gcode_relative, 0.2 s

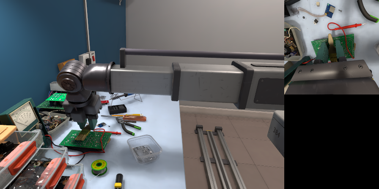R 714 -20 63, 1 -34 -94, -100 -2 0, 24. Camera 464 497 378, 14 -92 -36, -99 -16 2

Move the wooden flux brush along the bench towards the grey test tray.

G91 G1 X0.0 Y0.4 Z20.7 A-0.8 B0.0 C0.0 S19.0
